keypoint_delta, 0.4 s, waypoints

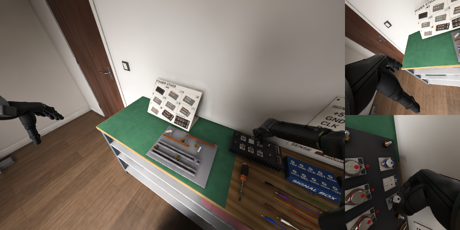R 532 580 437, 41 89 -20, 6 19 98, 18, tips 13 18 104, 13 60 105, 6 36 62, -8 34 55, -18 32 50. L -376 259 241, 0 100 0, 13 0 -99, 81, tips 13 10 103, 18 -89 104, 3 -90 105, -11 -90 102, -24 -88 86. Base. Camera 662, 0 65 76, 100 0 0

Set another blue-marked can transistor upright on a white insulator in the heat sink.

R516506500486505503485505494t500500500i500500500m500500500r500500500l500500500 L500500500 B500500500
